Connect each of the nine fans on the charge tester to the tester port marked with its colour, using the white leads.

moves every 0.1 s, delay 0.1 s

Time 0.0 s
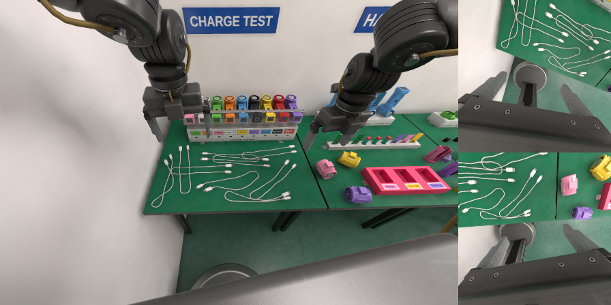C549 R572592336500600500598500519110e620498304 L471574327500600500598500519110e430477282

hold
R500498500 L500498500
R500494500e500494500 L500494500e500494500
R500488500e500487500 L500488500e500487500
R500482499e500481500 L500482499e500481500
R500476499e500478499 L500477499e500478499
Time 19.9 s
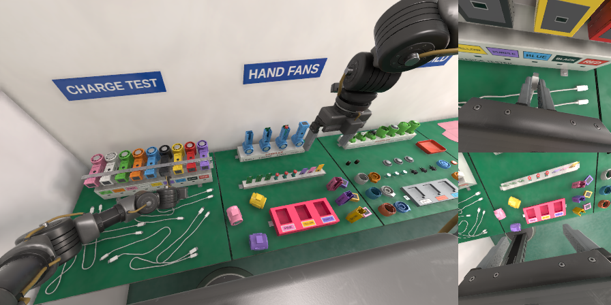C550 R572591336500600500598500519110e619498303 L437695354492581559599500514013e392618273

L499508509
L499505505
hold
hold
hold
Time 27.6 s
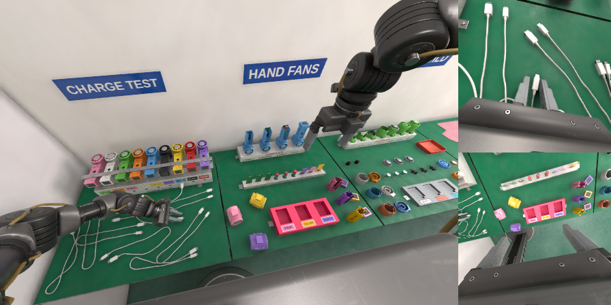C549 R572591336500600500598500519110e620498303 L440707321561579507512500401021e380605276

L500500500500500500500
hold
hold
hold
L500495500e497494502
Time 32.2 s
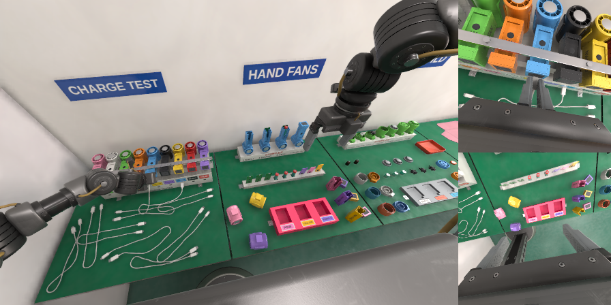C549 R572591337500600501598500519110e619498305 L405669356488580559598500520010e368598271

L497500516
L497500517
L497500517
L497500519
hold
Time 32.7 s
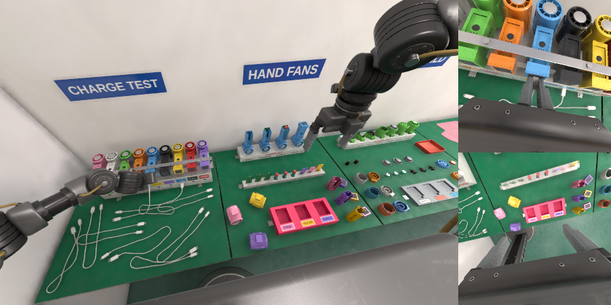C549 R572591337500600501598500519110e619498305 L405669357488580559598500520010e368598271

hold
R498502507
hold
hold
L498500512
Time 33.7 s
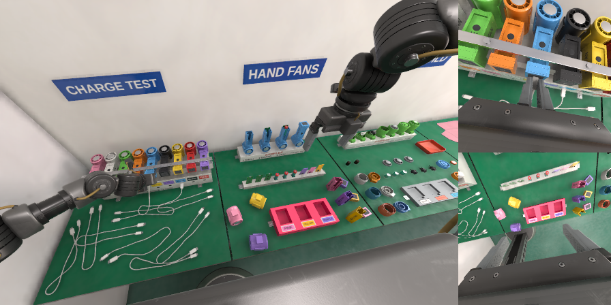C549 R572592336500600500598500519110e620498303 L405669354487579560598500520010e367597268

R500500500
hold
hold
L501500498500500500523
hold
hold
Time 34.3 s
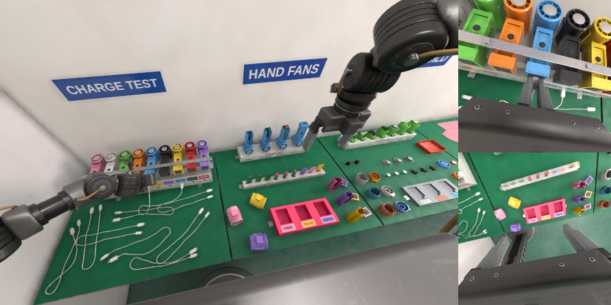C550 R572592336500600500598500519110e619498303 L405669354487578561598500521010e367597267

L501499499
hold
L500500501
R501500500 L500500498
L501498494
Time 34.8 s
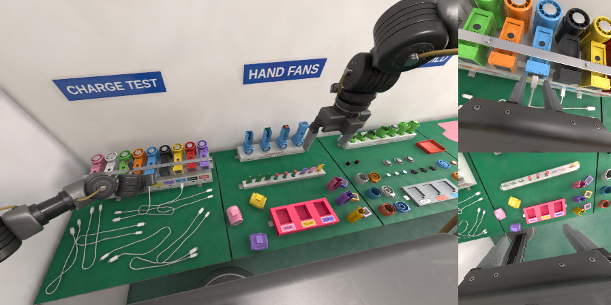C549 R572592336500600500598500519110e619498304 L405669354488578561598500520033e367597268

L504495486
L508493476
L517493468500502500500
L528494464500505500500e496502490
L538497468500510500500e499504494
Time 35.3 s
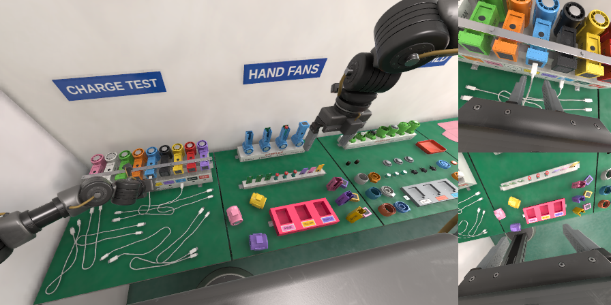C549 R572592336500600500598500519110e620498303 L411666343489578561598500518033e364598262

R500500500 L545503477501517500500e502507496
L549509486502522500500e506509500
L549513495502524500500e509509504
L548515501502525500500e513510509
L547517506502525499500e516510513
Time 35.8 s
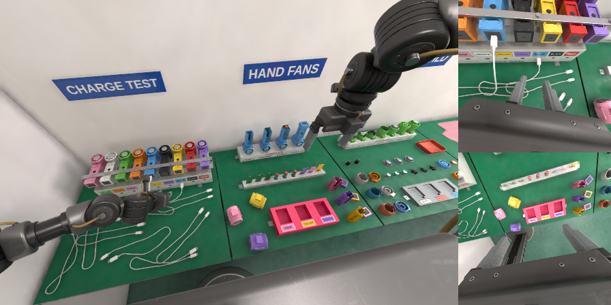C549 R572591336500600500598500519110e620498303 L432669335507577563599500489033e366601262

L546519509502525499500e518509517
L544519513502525499500
L542521515502525499500
L541522517501525499500
L539524519501523499500
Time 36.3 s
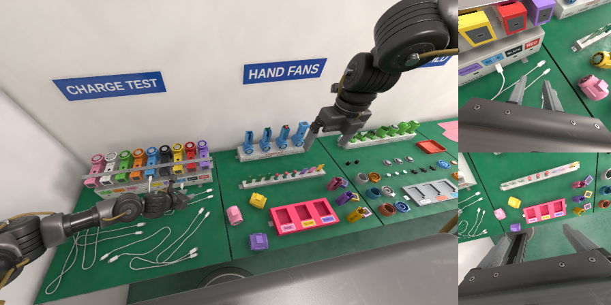C549 R572592336500600500598500519110e619498303 L456679340535575556585500447033e377606272

L535525521501522499500
L529526520501518499500
L521524519500512499500
L514520515500507500500
L506513510
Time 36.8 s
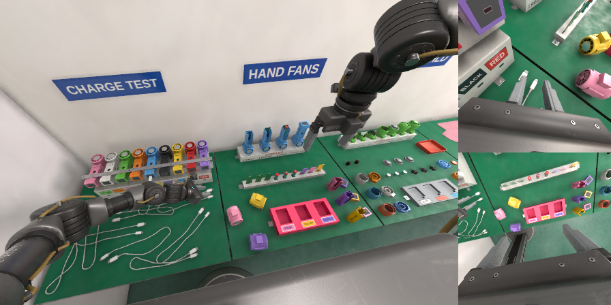C550 R572592336500600500598500519110e619498303 L472692351554573542561500421033e395610284

L501508505500500500500e509500505
L499503502
hold
hold
hold
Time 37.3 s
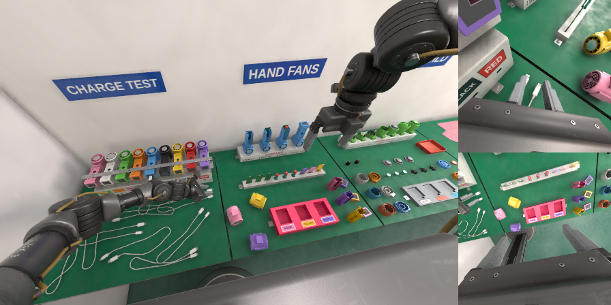C549 R572591336500600500598500519110e620498303 L474696354555573540559500420033e400610287

L499502505
L498504510
L498506512
L497509512
L497513509
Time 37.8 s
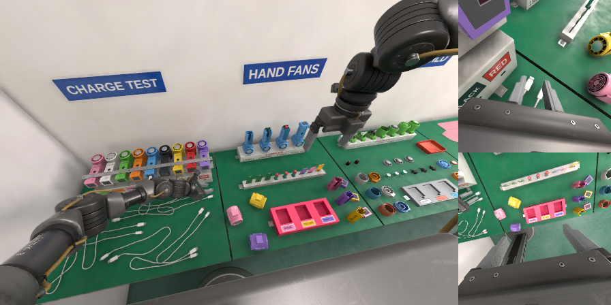C549 R572592336500600500598500519110e620498303 L473698358555573540559500420033e403610288

L499515504
L500515501
L500514500
L499511500
L500507500
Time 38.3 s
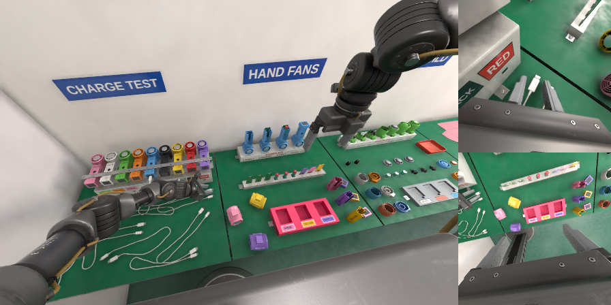C549 R572592336500600500598500519110e620498303 L473706360555573540559500419033e412614289

hold
hold
hold
L500500500500499500467
hold
hold
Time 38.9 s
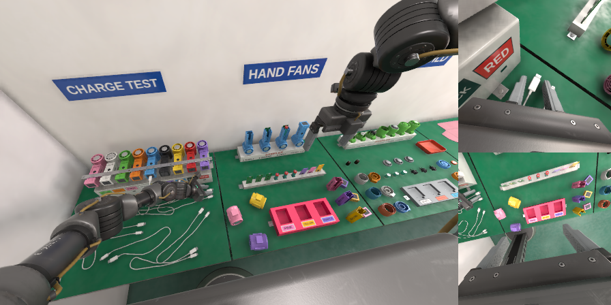C549 R572592336500600500598500519110e620498303 L473706360555573541560500420029e412614289

hold
hold
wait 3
L500495498
L499490497500499500500
L497484496500494500500
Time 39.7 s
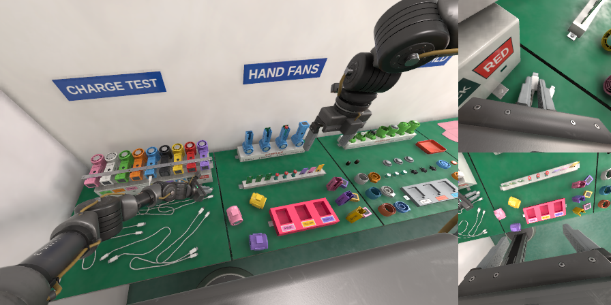C549 R572592336500600500598500519110e619498303 L473705359554573541560500420013e409614288

L494480495500488500500
L489479495500480500500
L485481495501474499500e476505481
L482485495501470499500
L480489497500469500500
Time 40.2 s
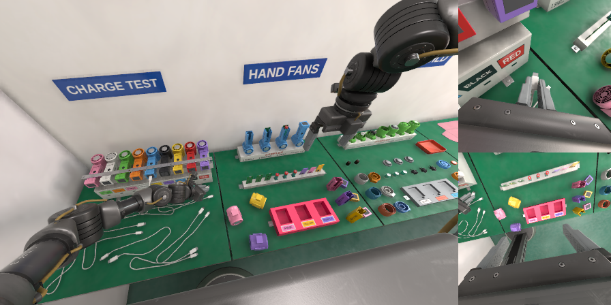C549 R572592336500600500598500519110e620498303 L468696357539573556582500443013e397616280

L480494499500469500500
L480497501500468500500
L479501503500468501500
L480504504500470501500e519512497
L483508506501475501500e520509502
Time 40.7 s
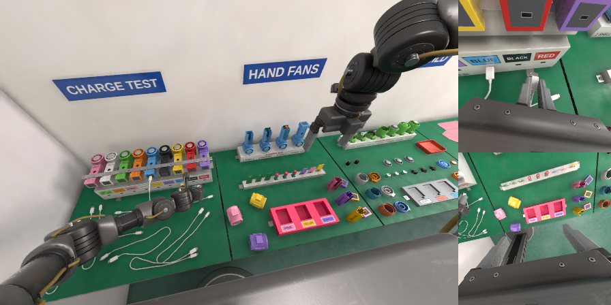C549 R572592336500600500598500519110e620498303 L457694357503573568600500496013e402623274

L487509508501481500500e520507503
L491509508500489500500
L494508507
L498505504500499500500
hold
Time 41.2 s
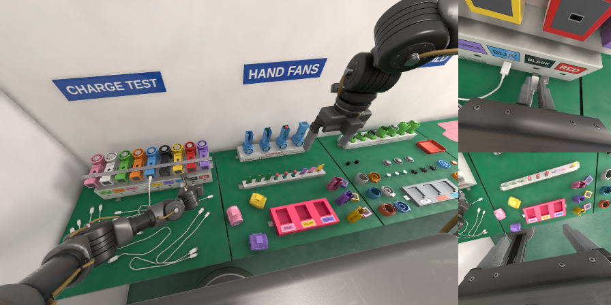C550 R572592336500600500598500519110e619498303 L452697360487573567598500519013e408625274

hold
hold
L500500503498500500500
L499500506497500500500
L499500506497500500500
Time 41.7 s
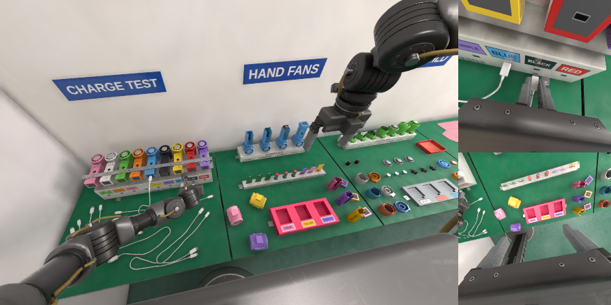C549 R572592336500600500598500519110e620498303 L451698362486574566598500520013e409625275

L499500505
L499500506
L498499507
L497500511
L496501515
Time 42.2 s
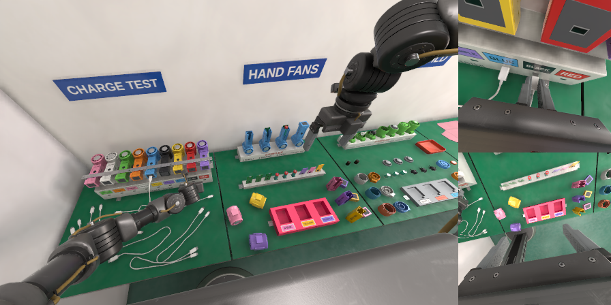C549 R572591336500600500598500519110e619498304 L451698364487576564598501520013e410625277

L496501518
L495501520
L495501519
L495501519
hold
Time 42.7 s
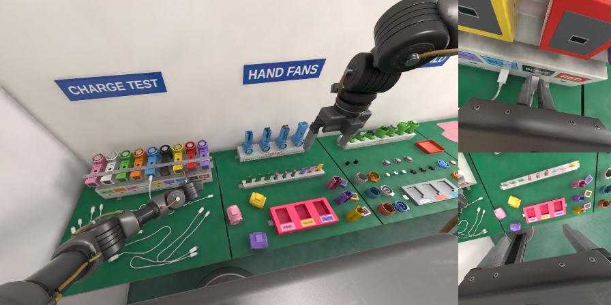C549 R572591337500600501598500519110e619498305 L451698367487577563598501519013e412624279

hold
hold
L498501510
L499501505
L500501501
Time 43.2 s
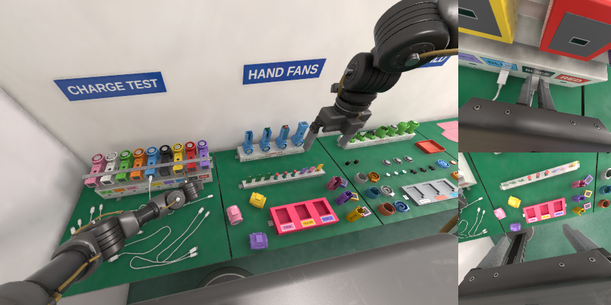C549 R572591336500600500598500519110e619498304 L451698366486576564598501520013e411625277

L500500499
L500500499
hold
hold
hold
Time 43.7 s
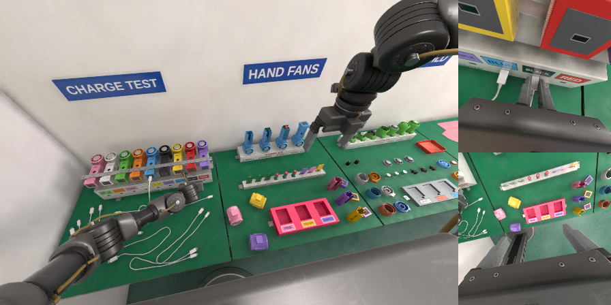C549 R572592336500600500598500519110e619498303 L451698365486575565598501520013e411625276

R499500500 L500500498
hold
L500500498
L500500499
hold
hold
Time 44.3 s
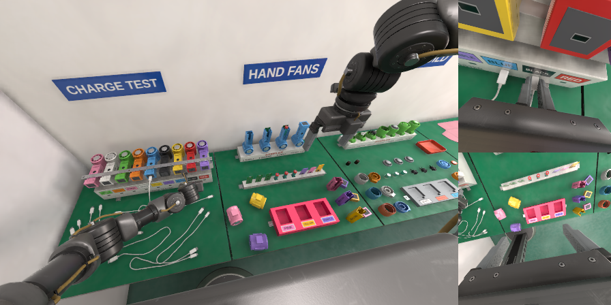C550 R572592336500600500598500519110e619498303 L451698365486575565598500520013e411625276

hold
L500500500500500500500
hold
hold
hold
L500500500500500500511
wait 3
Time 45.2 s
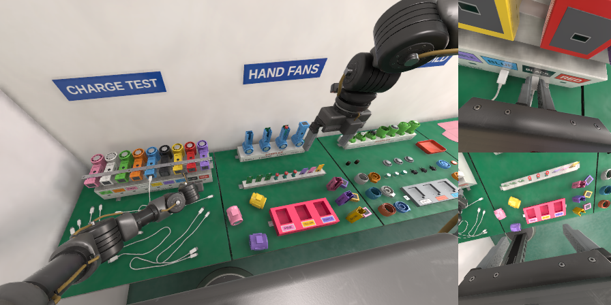C549 R572592336500600500598500519110e619498303 L451698365486575565598501520024e411625276

L500499499
L501496495
L502492490500501500500
L505487485500506500500
L509484481499513500500
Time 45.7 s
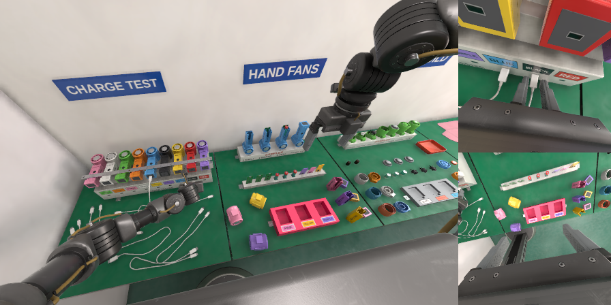C550 R572592336500600500598500519110e619498303 L451696362487575565598501518024e407625274

L513484480499521500500
L516487482499527499500e471490495
L518491485498531500500e474486500
L519495488498533500500e481485505
L519498491498534500500e487484510
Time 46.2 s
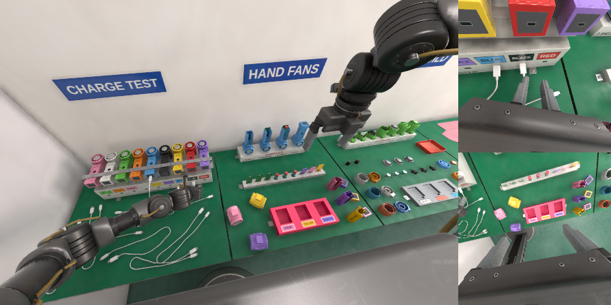C549 R572591336500600500598500519110e620498304 L459689354512576564598501481024e396621272

R501500500 L519501493498534500500e493483516
L519503495498534500500e499483520
L519505496499533500500e506484524
L517508497499533501500
L515509498499531501500
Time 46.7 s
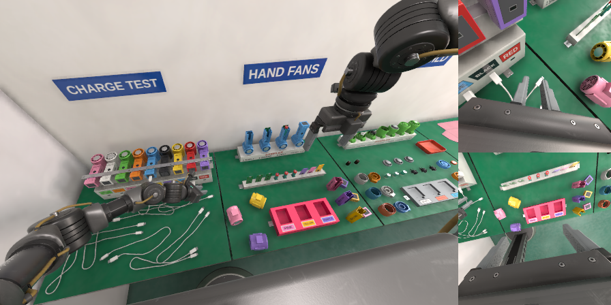C549 R572591336500600500598500519110e620498303 L469690350545578544570500429024e393613280

L513509499499526501500
L510509499499520501500
L506508500500512500500
L503508500500506500500
L501505500
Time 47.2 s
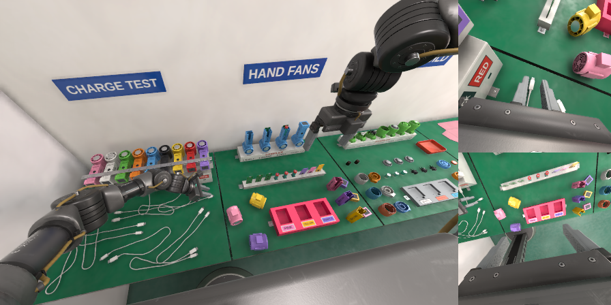C550 R572591336500600500598500519110e619498303 L474695350558579522535500406024e403608290

hold
hold
L500501500
L500505500
L499511500
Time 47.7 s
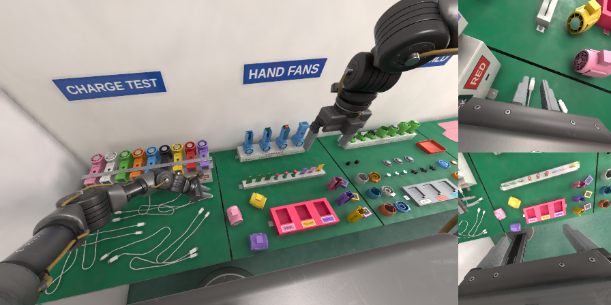C549 R572591336500600500598500519110e620498303 L475696350558579521533500406024e405608291

L499516500
L500518500
L500516500
L500513500
L500509500
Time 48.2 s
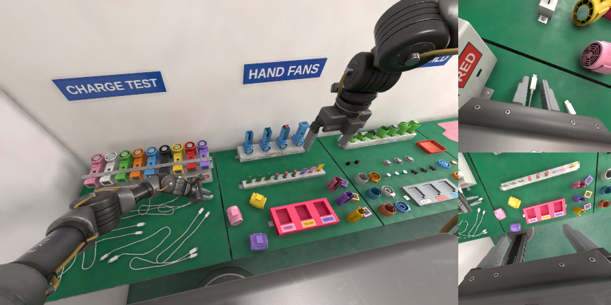C549 R572591336500600500598500519110e619498303 L475704350558579520533500406024e410611291

L499506500
hold
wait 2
L500500500500500500476
hold
hold
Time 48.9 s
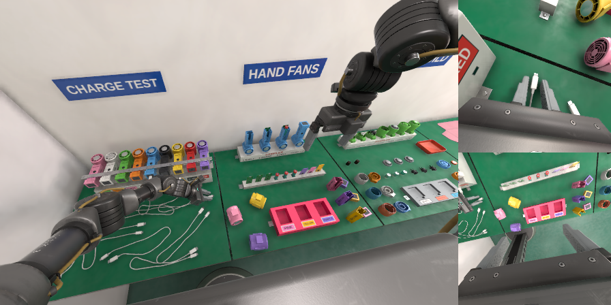C549 R572591336500600500598500519110e620498303 L474706350558579521533500406024e413612291

hold
hold
hold
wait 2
L501496497
L500491493500499500500
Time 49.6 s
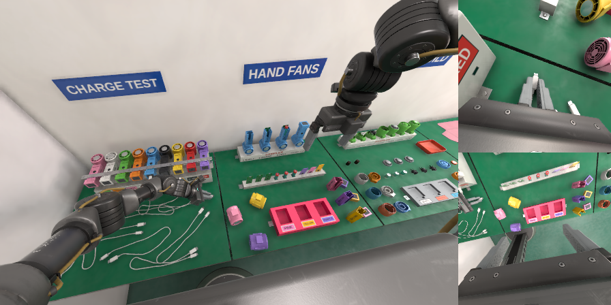C549 R572591336500600500598500519110e619498303 L475706350558579521533500406010e412612291

L498484488500496500500
L494477483499493500500
L488471479500487500500
L482468477500480500500e451499469
L476468478500475499500e454499465
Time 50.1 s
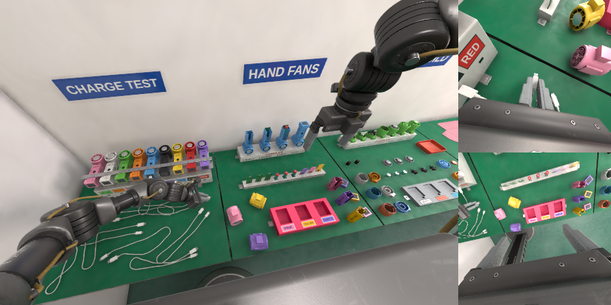C550 R572591336500600500598500519110e620498303 L470694341552579531551500414010e392612280

L472470480500473499500e461499465
L469473484500473499500e468500467
L468476487500472500500e474500470
L466478491500471500500e479500474
L464480494501470500500e483499477
